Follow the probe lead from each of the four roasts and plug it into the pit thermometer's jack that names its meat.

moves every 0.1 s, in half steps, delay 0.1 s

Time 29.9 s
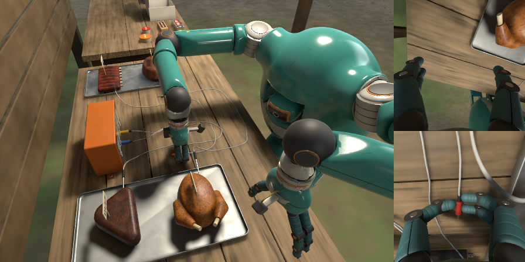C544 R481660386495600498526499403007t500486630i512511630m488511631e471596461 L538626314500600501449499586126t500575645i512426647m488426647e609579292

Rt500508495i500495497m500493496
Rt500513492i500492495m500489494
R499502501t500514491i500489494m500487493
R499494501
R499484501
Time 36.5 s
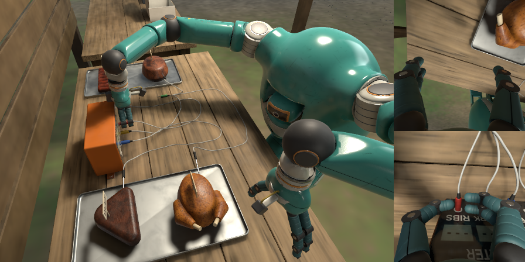C544 R433646417495600498535500406016t500483629i512516630m488517631e472590484 L538626314500600501449499586126t500575645i512426647m488426647e609579292

R523472539500498500500
R535480561500496500500t500497500i500503500
R543490580500494497500
R547500590500492497500
R549504591500492500500e544478592
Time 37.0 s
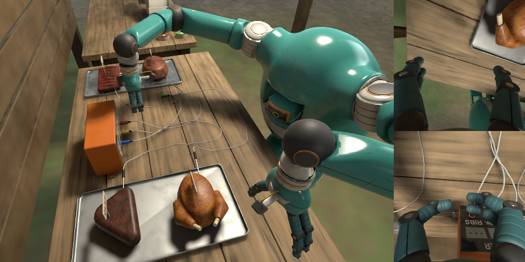C544 R441640432495600498538500407023t500479629i512520630m488519631e476586498 L538626314500600501449499586126t500575645i512426647m488426647e609579292

R549506591500492500500e553472592
R549508591500492497500
R549516591500492497500
R549516588500492500500
R544524578501494499500
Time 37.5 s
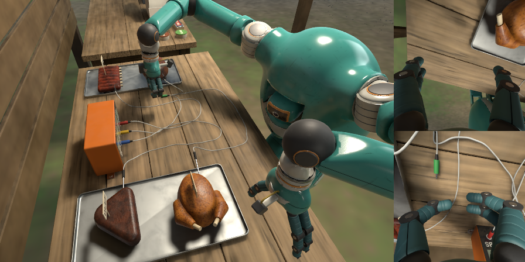C544 R454643457495600497545500411023t500479629i512520630m488519631e491580523 L538626314500600501449499586126t500575645i512426647m488426647e609579292

R534530563500494497500
R524530548
R518526534500498500500
R510518521
R506510511
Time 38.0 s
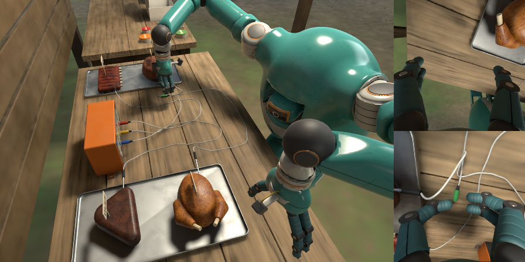C544 R462650471495600497549500413023t500479629i512520630m488519631e504575534 L538626314500600501449499586126t500575645i512426647m488426647e609579292

hold
hold
hold
hold
R499514501
R497528500
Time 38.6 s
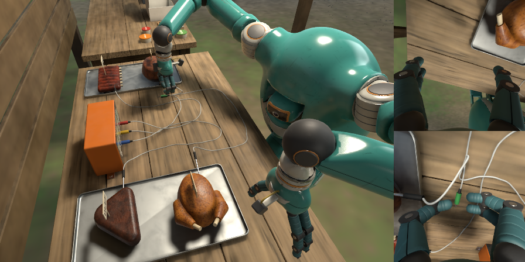C544 R462651472495600497549500413023t500479629i512520630m488519631e505574534 L538626314500600501449499586126t500575645i512426647m488426647e609579292

R497534500
R500532500
R501526501
R500520500
R500510500
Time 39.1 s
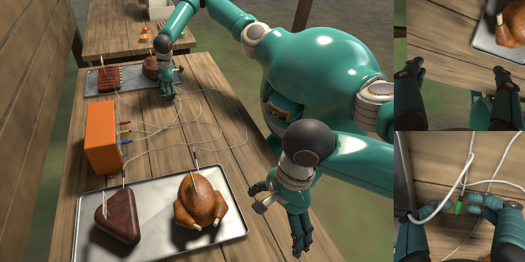C544 R462659472495600497549500413023t500479629i512520630m488519631e503576533 L538626314500600501449499586126t500575645i512426647m488426647e609579292

hold
Ri500501501
hold
Rt500505501i500497501m500496500
Ri500496501m500495500
Rm500495500
Rt500503500i500495500m500495500
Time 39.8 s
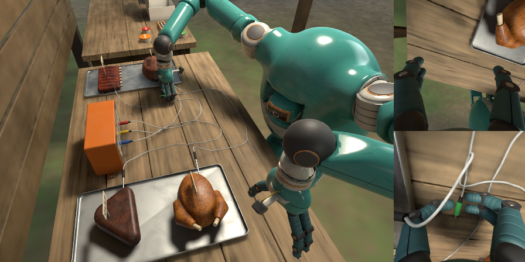C544 R462660472495600497549500413016t500483630i512517630m488516631e503576533 L538626314500600501449499586126t500575645i512426647m488426647e609579292

Rt500503500i500495500m500495500
Rm500495500
Rt500503500i500496501m500495500
Rt500499500i500496501m500495500
Rt500504497i500496498m500496497
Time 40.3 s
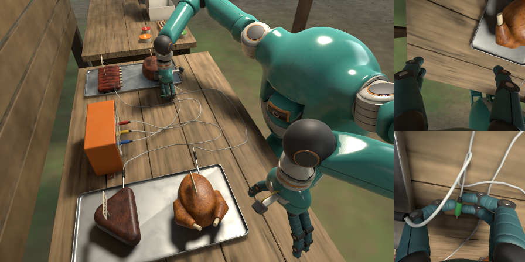C544 R462660472495600497549500413007t500486630i512512630m488510631e503576533 L538626314500600501449499586126t500575645i512426647m488426647e609579292

Rt500511493i500492495m500491494
R499502501t500516490i500489493m500488492
R500494500
R500484500
R500470497
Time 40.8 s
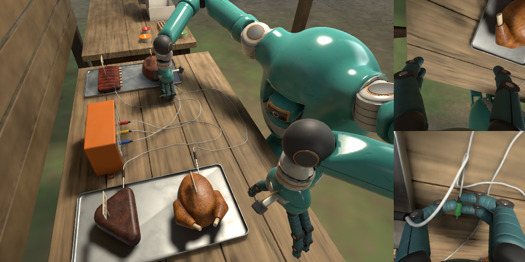C544 R462659472495600497549500413004t500488628i512509629m488509630e503576534 L538626314500600501449499586126t500575645i512426647m488426647e609579292

R500462492i500489495
R499462469500502500500
R499466443
R501476418501504499500
R502486402501506499500
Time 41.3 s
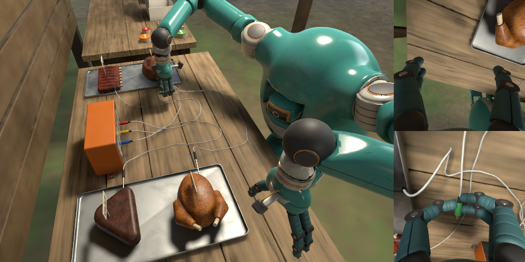C544 R462650463495600497547500412004t500488628i512509630m488509630e500576531 L538626314500600500449500586126t500575645i512426647m488426647e609579292

R502490394500506500500e431526428
R502492394500506500500
R502494394500506500500
R502498394500508500500
R499498394499508501500
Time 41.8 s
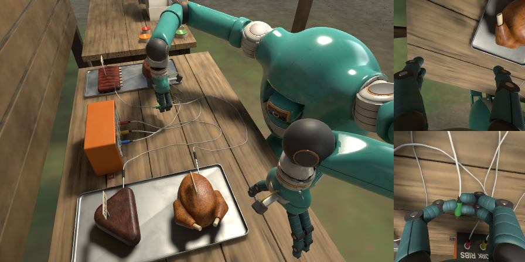C544 R463647434496600498542500409004t500488628i512509630m488509630e482584512 L538626314500600500449500586126t500575645i512426647m488426647e609579292

R499498394499506501500
R499498394499506501500
R496498394500506500500e478508399
R494498394500506500500e485506391
R489500396500506503500e494506394
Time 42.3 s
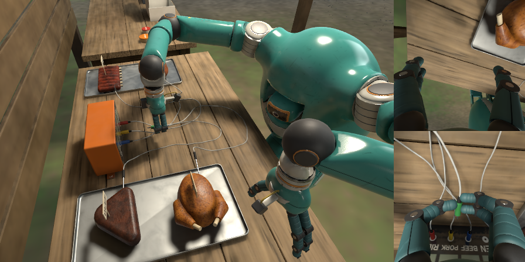C544 R462647402496600498535500406004t500488628i512509630m488509630e471590478 L538626314500600500449500586126t500575645i512426647m488426647e609579292

R478504407500506503500e501506404
R467504419499504501500
R461510446
R455510468499502501500
R460508484
